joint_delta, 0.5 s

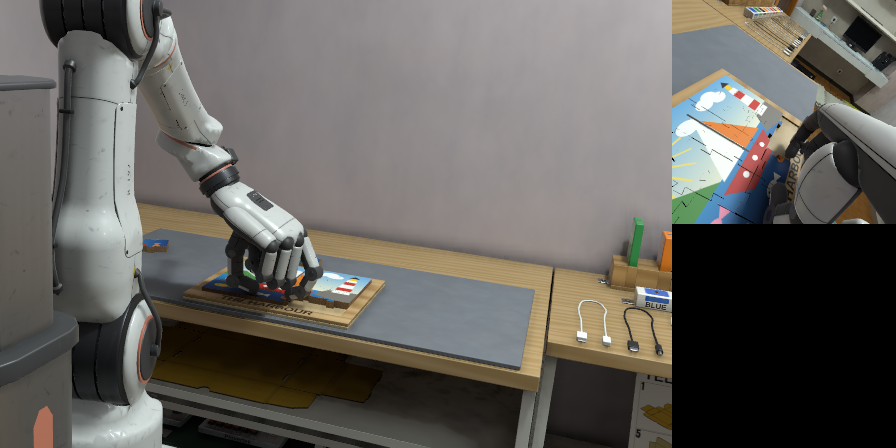R joints -14 -3 123 -64 86 97, 476 -43 24, 5 -1 -100, -2 -100 1, 26, tips 24 34 155, 23 100 157, 9 64 89, -14 61 80, -31 59 72. Torso joints 310. Base. Camera -592 -445 434, 93 27 -24, 29 -95 8

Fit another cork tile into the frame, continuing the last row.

R499494493497512486501t499498500i500501500m500498515r500496513l501497508
